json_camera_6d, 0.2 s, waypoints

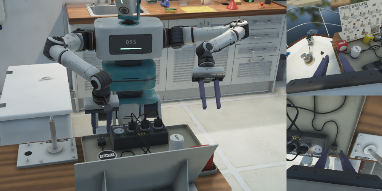R -171 139 1486, -8 75 66, -97 9 -21, 46. L 274 41 1465, 4 91 -41, -100 1 -6, 46. Base. Camera 860, 1 -90 -43
{"right": {"position": [-0.171, 0.139, 1.486], "rotation": [0.218, 0.658, -0.721, -0.973, 0.086, -0.215], "gripper": 0.046}, "left": {"position": [0.274, 0.041, 1.465], "rotation": [0.052, -0.411, -0.910, -0.998, 0.015, -0.064], "gripper": 0.046}, "base": [0.000, 0.000, 0.000]}

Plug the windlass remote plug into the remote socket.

{"right": {"position": [-0.171, 0.148, 1.490], "rotation": [0.212, 0.698, -0.684, -0.973, 0.082, -0.217], "gripper": 0.043}, "left": {"position": [0.274, 0.040, 1.465], "rotation": [0.052, -0.411, -0.910, -0.998, 0.015, -0.064], "gripper": 0.046}, "base": [0.000, 0.000, 0.000]}
